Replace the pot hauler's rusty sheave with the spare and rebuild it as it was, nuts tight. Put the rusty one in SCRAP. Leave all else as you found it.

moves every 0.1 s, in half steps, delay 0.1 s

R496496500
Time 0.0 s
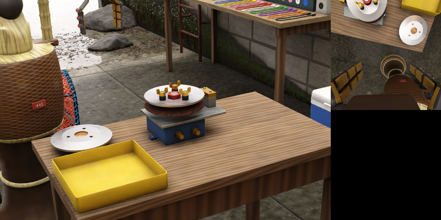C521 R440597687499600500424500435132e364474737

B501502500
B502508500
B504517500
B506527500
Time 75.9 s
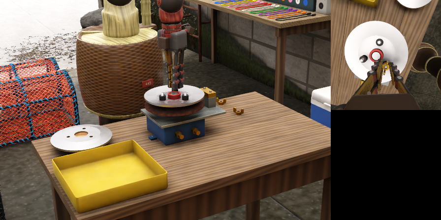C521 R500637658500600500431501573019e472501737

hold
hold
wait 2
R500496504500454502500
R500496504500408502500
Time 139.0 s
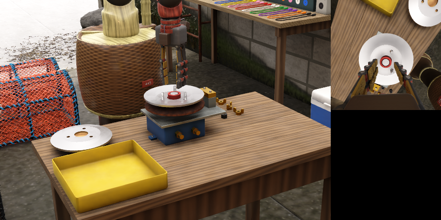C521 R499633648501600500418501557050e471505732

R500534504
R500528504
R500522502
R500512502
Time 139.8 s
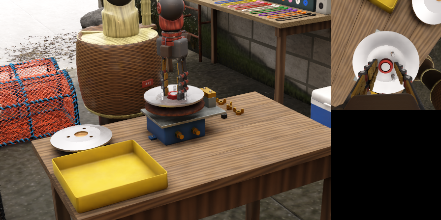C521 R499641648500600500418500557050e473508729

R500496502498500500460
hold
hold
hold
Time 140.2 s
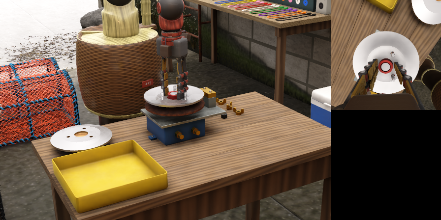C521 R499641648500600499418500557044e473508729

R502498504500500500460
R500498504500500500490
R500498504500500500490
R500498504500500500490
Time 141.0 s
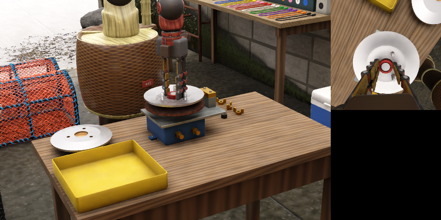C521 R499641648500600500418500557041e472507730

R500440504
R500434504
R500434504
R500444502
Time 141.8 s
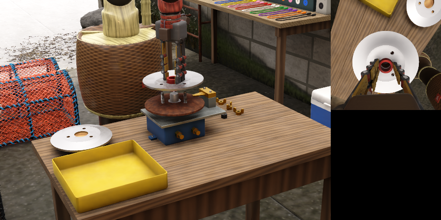C521 R499627648500600501418500557041e471502734

hold
hold
hold
R502486504
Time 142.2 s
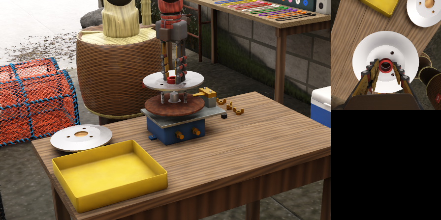C521 R499627648500600500418500557041e471502734

R502486504
R502486504
hold
hold
R504478504
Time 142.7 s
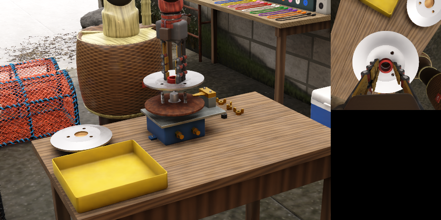C521 R500627648500600500418500557041e471502734

R510470503
R526472503498496500500
R544482505498494500500
R570488506500492500500
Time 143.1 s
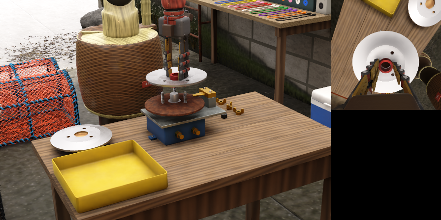C521 R505624648500600500417500555041e473501735

R588488504500490500500
R604488502500488500500
R612488505498488500500
R616486505498488498500
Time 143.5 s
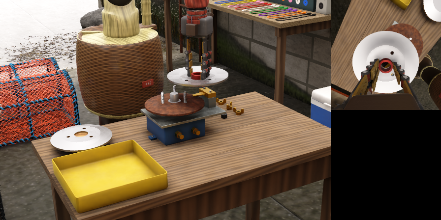C521 R526625648499600500412499548041e483506733

R616486507498486498500
R616486503498486498500
R614488503500488498500
R610496502500488498500
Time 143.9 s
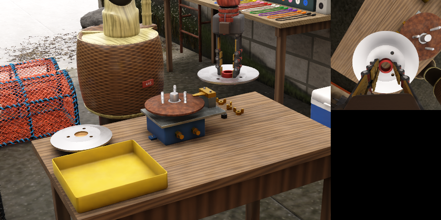C521 R551625648499600500408499540041e496515731

R602506504498488498500
R586520504498488498500
R568534504498490498500
R548556501498490498500
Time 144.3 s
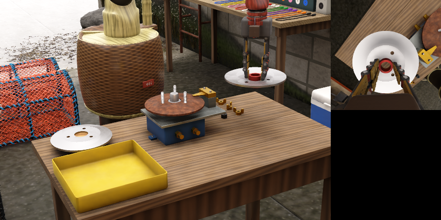C521 R570631649499600500405499532041e507527729

R532572500500492498500
R516590500500494500500
R504600500500494500500
R496596502498494498500
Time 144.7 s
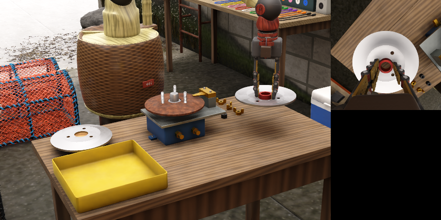C521 R576651649499600500404499527041e513540725

R494582499498496498500
R492560499500498500500
R494544499500498500500
R494524497
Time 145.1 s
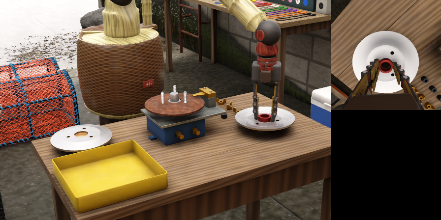C521 R576668649499600500403499524041e515550723

R496516500500500500510
R494506501500500500509
hold
hold
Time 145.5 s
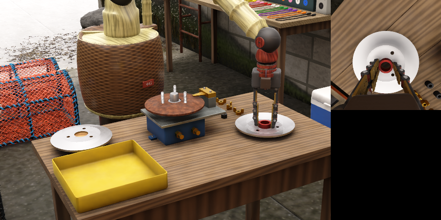C521 R576670648500600499403500524046e515552722

hold
hold
hold
hold
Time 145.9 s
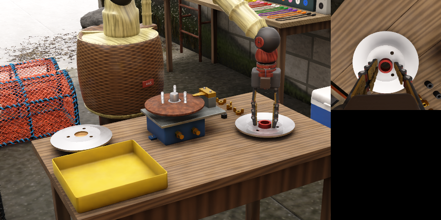C521 R575671648500600500403500524050e515553722

R496496504
hold
hold
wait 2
R496496500
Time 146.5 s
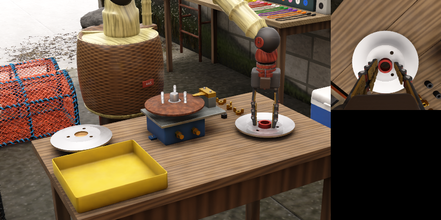C521 R575671648500600500403500524050e515553722

R494498499
hold
hold
hold
R498482502
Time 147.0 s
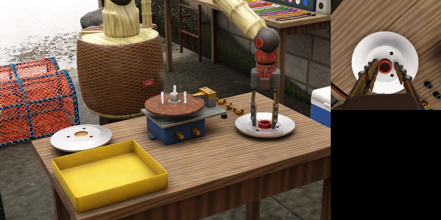C521 R575671648500600500403500524050e515553722

R498466502500498500528
R498446502500490500500
R496430502500480500500
R496406502500472500500
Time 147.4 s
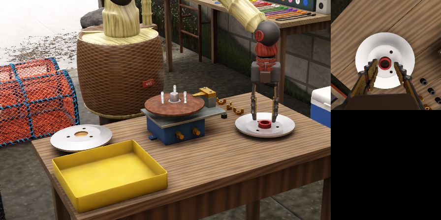C521 R575662648500600500401500517050e514546723

R494388501500464500500
R487386505500456500500
R479396508502448500500
R460414512502434502500
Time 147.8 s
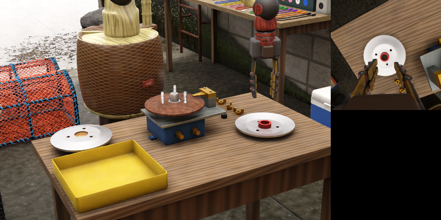C521 R573640649500600499401500486055e510532727

R442430514500420502500
R421452521500406500500
R404470527502394502500
R394486530502386502500
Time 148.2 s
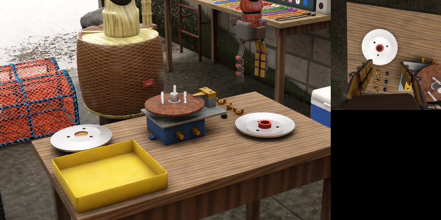C521 R558629653500600499431500427078e500517732

R392494528500386502500
R396498528500390502500
R405500525500398502500
R421506521500416502500
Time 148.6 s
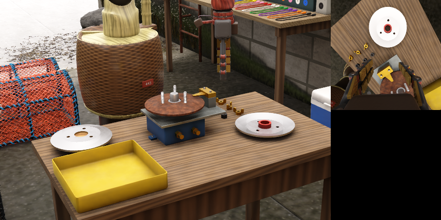C521 R537629659501600499504499400078e488506738

R442516518502434502500
R464530512502454502500
R483540504500472502500
R494546503500486502500
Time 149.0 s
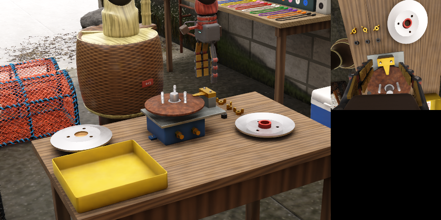C521 R528635662500600500540500408078e485505738

R498544502500492500500
R500538502
R498528502498500500460
R498514504500500500460
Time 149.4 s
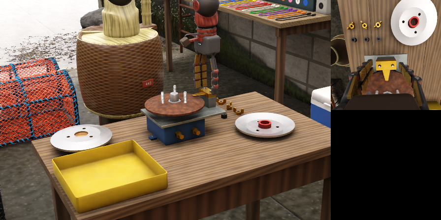C521 R528644662500600500543500410078e487509735

R498502502500500500460
hold
hold
R500498502500500500460
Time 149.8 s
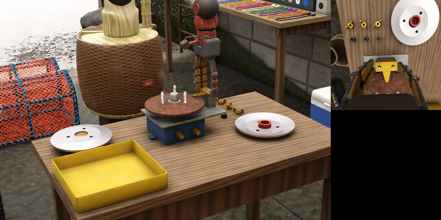C521 R528645662500600500543500410065e487510735

R500498504500500500460
R500498504500500500490
R498496504500500500490
R498488504500500500490
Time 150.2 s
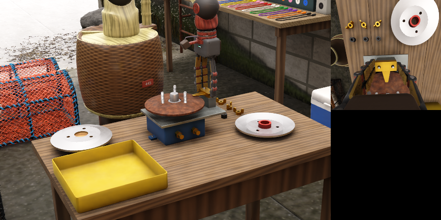C521 R528645661500600500543500410064e487510735

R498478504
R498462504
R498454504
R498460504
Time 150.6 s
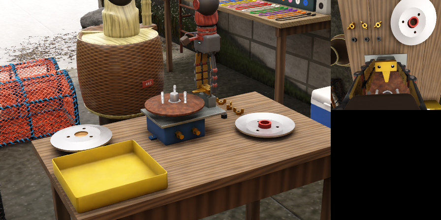C521 R528639662500600500543500410064e486507737

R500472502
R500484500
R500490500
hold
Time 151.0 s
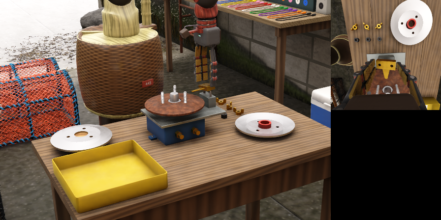C521 R528636662500600500543500410064e485505738

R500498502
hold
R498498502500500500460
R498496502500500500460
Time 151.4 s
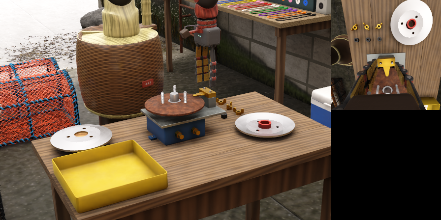C521 R528636662500600500543500410054e485505738

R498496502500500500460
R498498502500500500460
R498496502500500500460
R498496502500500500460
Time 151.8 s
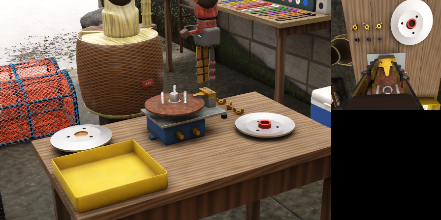C521 R528636662500600500543500410032e485505738

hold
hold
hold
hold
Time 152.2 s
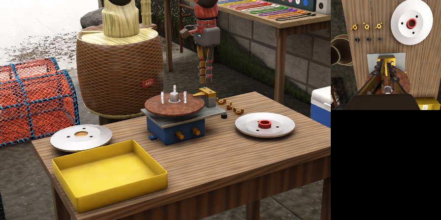C521 R528636662500600500543500410000e485505738

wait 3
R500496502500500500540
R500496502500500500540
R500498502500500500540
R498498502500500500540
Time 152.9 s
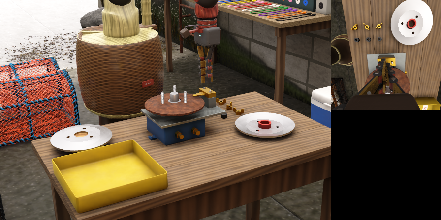C521 R528636662500600500543500410000e485505738

R498496502500500500540
R498496502500500500540
R498496502500500500540
R498498502500500500540
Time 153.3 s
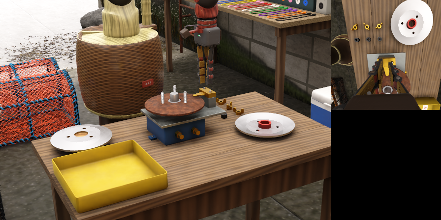C521 R528636662499600500543501410024e485505738

R498496502498500500540
R500496502498500500540
R500496502500500498536
hold
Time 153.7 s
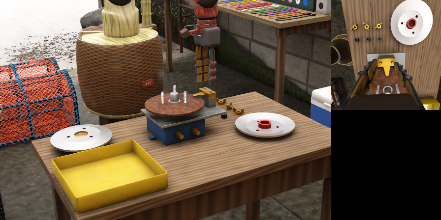C521 R528636662500600500543500410060e485505738

R498498500500500500500
hold
hold
R498504502
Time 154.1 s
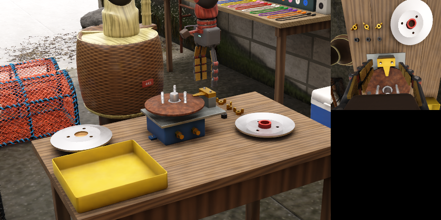C521 R528636662500600500543500410078e485505738

R498516500
R498528500
R500530500
R500526502
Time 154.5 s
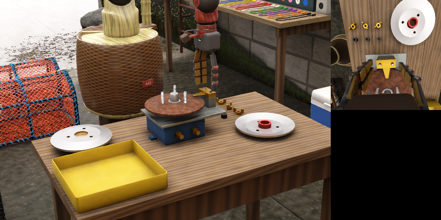C521 R528641661500600500543500410078e487508736

R500522502
R498514502
R498504502
hold
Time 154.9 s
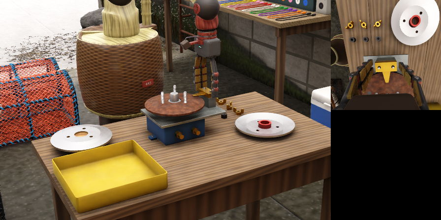C521 R528645661500600500543500410078e487510734

R498496502500500498460
R498496502500500498460
R498496502500500500460
hold
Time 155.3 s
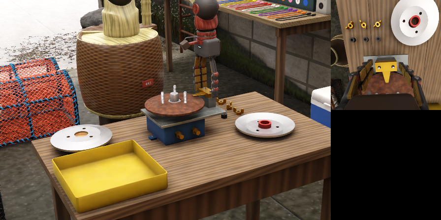C521 R528645661500600500543500410077e487510734

hold
R500498502500500500460
R500498502500500500490
R500498502500500500490
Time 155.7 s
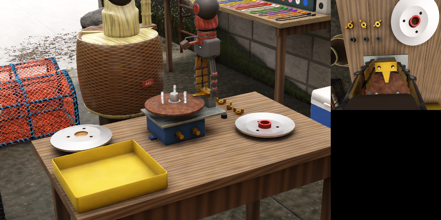C521 R528645661500600500543500410064e487510734

R500498502500500500490
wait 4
R498498502
hold
hold
R498488502
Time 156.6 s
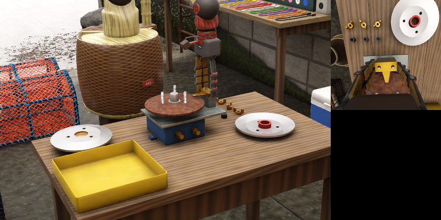C521 R529645661500600500543500410064e487510734

R498478502
R498462502
R498454502
R498458502
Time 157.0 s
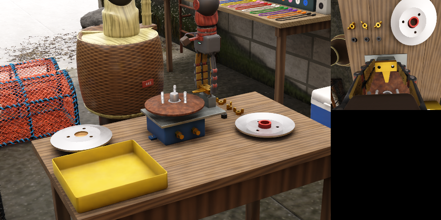C521 R528639661500600500543500410064e486507736

R500470502
R500484502
hold
hold
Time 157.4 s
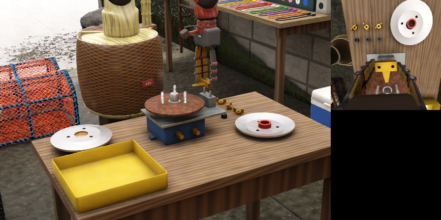C521 R529636662500600500543500410064e485506737

R498494502
hold
hold
hold
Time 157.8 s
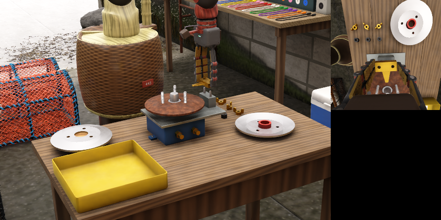C521 R528636662500600500543500410064e485505737

R500494502
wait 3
R502486504
R507478511
R521480525
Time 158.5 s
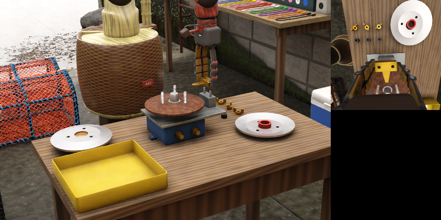C521 R529634662500600500543500410064e485504739

R537488543
R559494563
R578494579
R586496590
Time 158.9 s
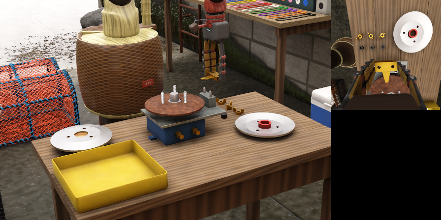C521 R541633674500600500543500410064e490502745

R592494593500500498500
R592494595
R590498595
R583506588
